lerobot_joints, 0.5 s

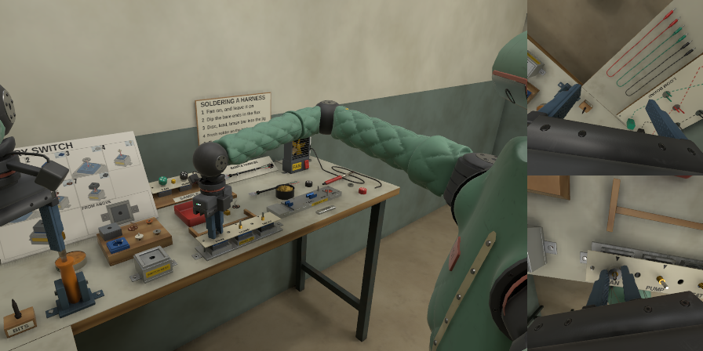R joints 100 46 -98 114 96 -86 -101, 705 -156 56, 0 0 -100, -21 -98 0, 22. L joints 117 53 -100 101 108 -98 48, 753 314 262, 0 0 -100, 0 100 0, 110. Torso joints 506. Base. Camera 324 563 535, 30 -88 -37, -95 -31 -1
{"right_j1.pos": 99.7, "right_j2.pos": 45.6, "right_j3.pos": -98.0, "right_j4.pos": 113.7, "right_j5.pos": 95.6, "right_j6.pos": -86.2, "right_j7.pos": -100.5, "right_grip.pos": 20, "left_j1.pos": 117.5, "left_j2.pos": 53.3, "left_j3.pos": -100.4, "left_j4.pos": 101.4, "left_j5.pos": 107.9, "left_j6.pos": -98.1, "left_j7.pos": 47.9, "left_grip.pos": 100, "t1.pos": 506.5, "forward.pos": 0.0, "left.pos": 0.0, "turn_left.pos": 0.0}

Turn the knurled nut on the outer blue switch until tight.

{"right_j1.pos": 100.8, "right_j2.pos": 45.5, "right_j3.pos": -99.5, "right_j4.pos": 113.6, "right_j5.pos": 96.1, "right_j6.pos": -85.1, "right_j7.pos": -37.5, "right_grip.pos": 0, "left_j1.pos": 117.5, "left_j2.pos": 53.3, "left_j3.pos": -100.4, "left_j4.pos": 101.4, "left_j5.pos": 107.9, "left_j6.pos": -98.1, "left_j7.pos": 47.9, "left_grip.pos": 100, "t1.pos": 506.8, "forward.pos": 0.0, "left.pos": 0.0, "turn_left.pos": 0.0}
